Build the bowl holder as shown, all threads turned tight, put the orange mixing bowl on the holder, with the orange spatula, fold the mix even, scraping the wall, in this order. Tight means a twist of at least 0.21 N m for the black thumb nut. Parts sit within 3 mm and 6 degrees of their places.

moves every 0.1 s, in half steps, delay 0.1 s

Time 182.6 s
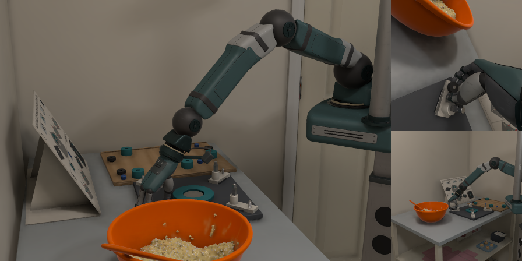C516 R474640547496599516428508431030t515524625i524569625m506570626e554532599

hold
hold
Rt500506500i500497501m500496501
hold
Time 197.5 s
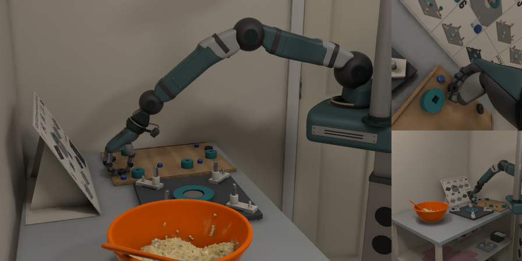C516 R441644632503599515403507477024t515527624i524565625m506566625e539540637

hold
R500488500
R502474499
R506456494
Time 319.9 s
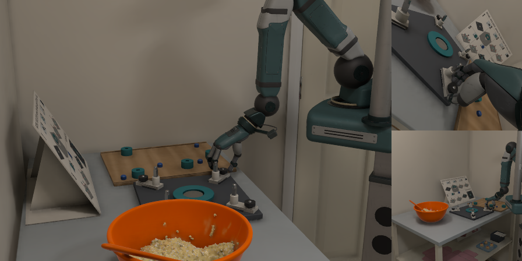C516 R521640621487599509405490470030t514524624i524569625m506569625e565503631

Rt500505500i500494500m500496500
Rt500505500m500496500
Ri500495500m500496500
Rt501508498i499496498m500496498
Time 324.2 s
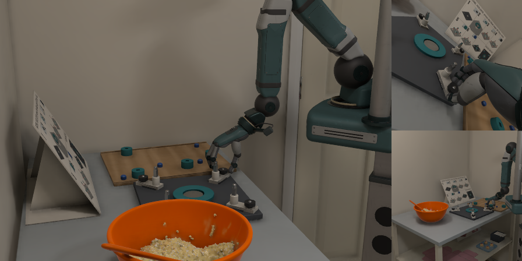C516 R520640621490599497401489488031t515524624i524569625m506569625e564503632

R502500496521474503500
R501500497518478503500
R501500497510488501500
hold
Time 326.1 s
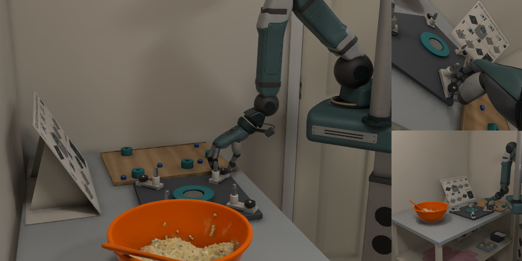C516 R521640621490599499402490484021t511529624i524564625m507565625e565503631

R500500504477528498500
R499500506477528500500t512533487i498486495m498484493
R500500507478526502500
R501500506476526503500
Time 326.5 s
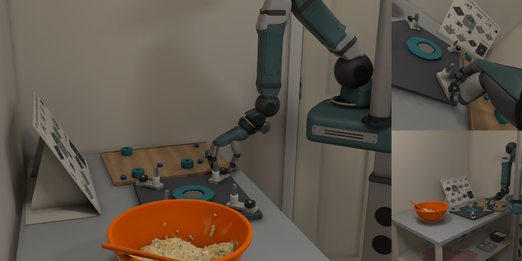C516 R521640621490598485401490505020t511529624i524563625m508566625e564504632

R501502506479524504500
hold
Rt512532487m499482492
hold
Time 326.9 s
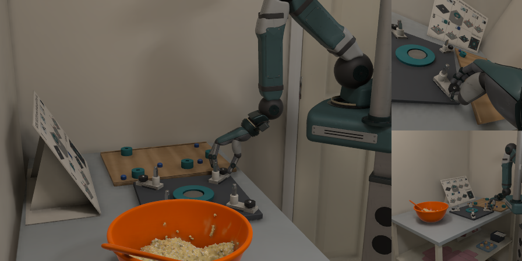C516 R521640621485595474403490521020t510530623i525563625m507566625e562505633

hold
R499500503499502498500t513532487
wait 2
Rt514532486i496486494
hold
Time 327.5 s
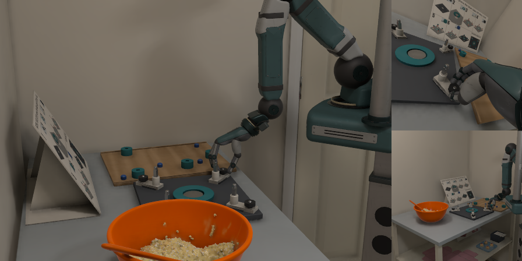C516 R521640621485595474403491521020t511530624i525563625m507566625e562505633

R498502504
R499502506
hold
hold
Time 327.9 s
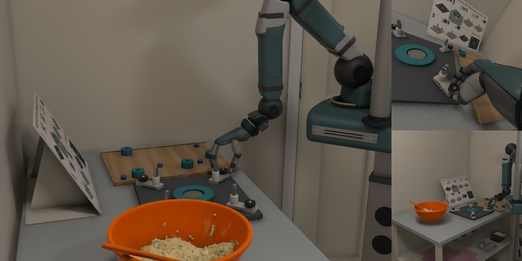C516 R521640621485595474403491521020t514529624i524563625m507566625e562505633

Rt508520494i498491497m499489496
Rt501503499i500498499m500498499
Rt500498500i500502500m500502500
Rt500497500i500504500m500504500
Rt501497500i499504500
hold
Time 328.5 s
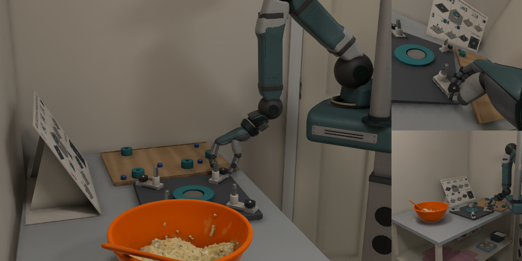C516 R521640621485595474403491521026t513527624i525566625m507568625e562505633

R498494501i500501500m500499500
R498482501t500498500m500499500
R498468501502498496500t501497500i500502500m500501500
R493456504508496486500t501498500
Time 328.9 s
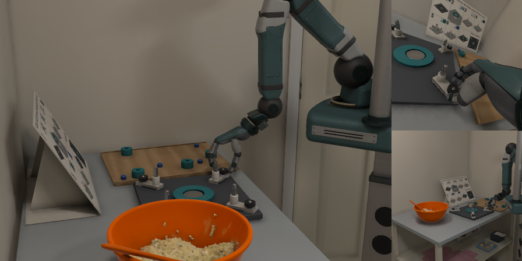C516 R520638621485595474403491522030t514524624i524568625m507569625e563504633

R489452509511492476500t501498500i499504500m500503500
R486454511513490475500
R482462516514488482500t500498500i500503500m500502500
R474476523515486490500
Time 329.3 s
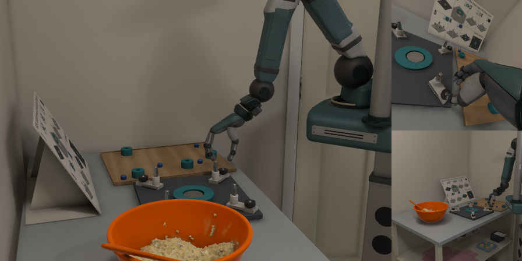C516 R519630623499598480401502517035t515522624i524572625m507572625e576494635

R467488530518484498500t500497500i500502500m500502500
R464496532518482503500
R463498535519480504500t500497500i500502500m500503500
R463500535520480506500
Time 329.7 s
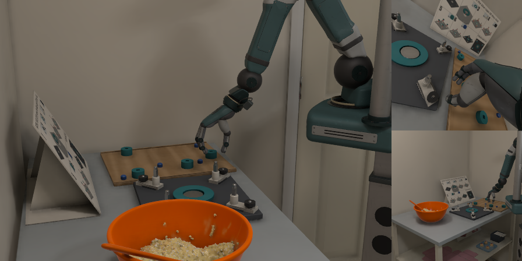C516 R513626629504600492400504505040t515519624i524574625m507574625e578493637

R464500537520480506500t500498500i500502500m500503500
R464500537520480506500
R463500535520480506500t501498500i500503500m500502500
R463500535520480506500
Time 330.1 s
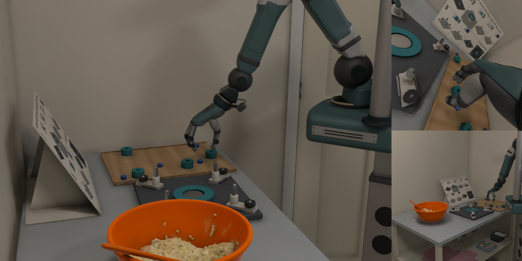C516 R505626636500600507400501491044t514517624i524576625m507577625e574495640

R464500537520480506500t500497500i500503500m500502500
R464500537522480505500
R466506533519482504500
R474520526517486504500
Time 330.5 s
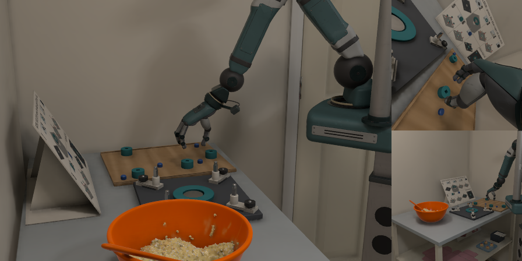C516 R497626644494598521403499476049t515515624i524579625m507579625e571498642

R483532518511490503500
R492536510
R498530504
R501516502
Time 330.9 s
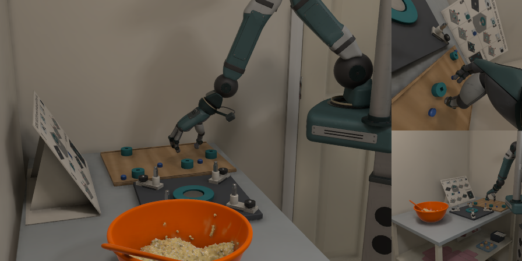C516 R493632648491595529405500469050t515514624i524579625m507579625e565502643

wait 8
R502500499
hold
hold
hold
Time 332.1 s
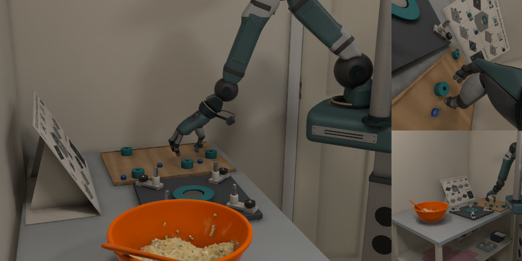C516 R493634648491595528405500469050t515514624i524579625m507579625e563503643

R501510497
R501522497
R501536497
R502540499
R502534499
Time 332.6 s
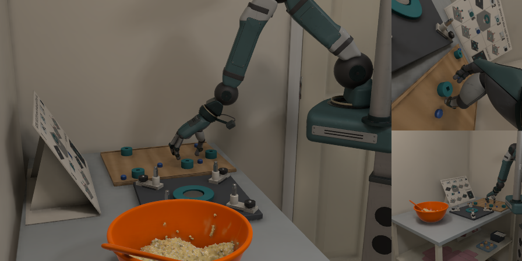C516 R493638648491595528405500469050t515514624i524579625m507579625e560506643

R500524500
hold
hold
hold
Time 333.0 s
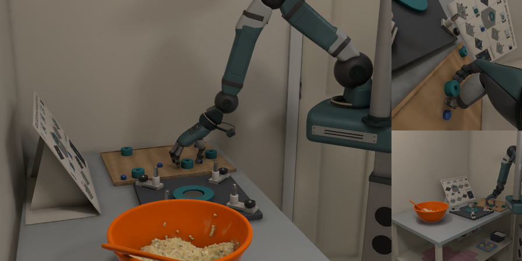C516 R493643648491595528405500469050t515514624i524579625m507579625e557510644

hold
Rt500506500i500495500m500495500
hold
hold
Rt500504500i500496500m500495500
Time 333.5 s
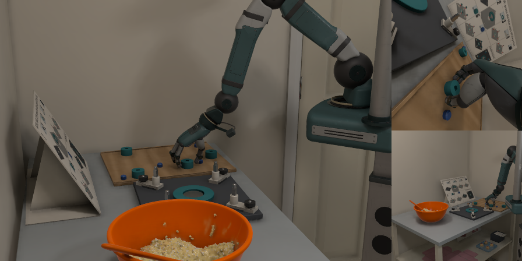C516 R493643648491595528405500469043t515518624i524576625m507576625e557510644

Ri500496500m500495500
Rt500503500i500496500
Rt500498500i500496500m499500500
Ri500496500
